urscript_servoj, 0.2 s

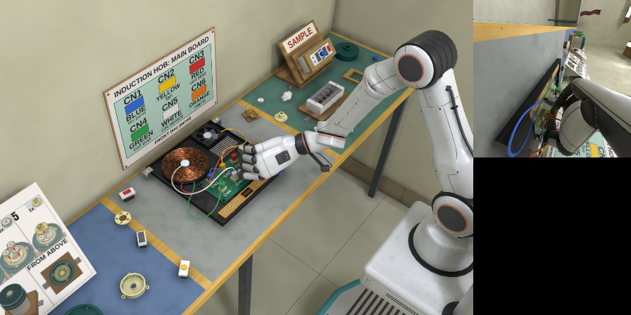R joints 9 30 127 -46 -62 -32, 666 76 48, 86 2 -51, -2 100 -1, 2, tips 24 50 154, 26 81 157, 9 64 89, -15 62 79, -32 59 72. Torso joints 469. Base. Camera 10 858 1153, 45 -52 -73, -75 -66 0
servoj([0.1532, 0.5208, 2.2248, -0.8023, -1.0842, -0.5516])
rq_move(252)
set_thumb([0.024, 0.050, 0.154])
set_index([0.026, 0.081, 0.157])
set_middle([0.009, 0.064, 0.089])
set_ring([-0.015, 0.062, 0.079])
set_little([-0.032, 0.059, 0.072])
set_torso([0.469])
set_base([0.000, 0.000, 0.0000])

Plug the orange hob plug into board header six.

servoj([0.1372, 0.5026, 2.2431, -0.7666, -1.0610, -0.6103])
rq_move(255)
set_thumb([0.026, 0.062, 0.149])
set_index([0.028, 0.068, 0.151])
set_ring([-0.014, 0.062, 0.078])
set_little([-0.031, 0.059, 0.072])
set_base([0.000, 0.000, 0.0002])
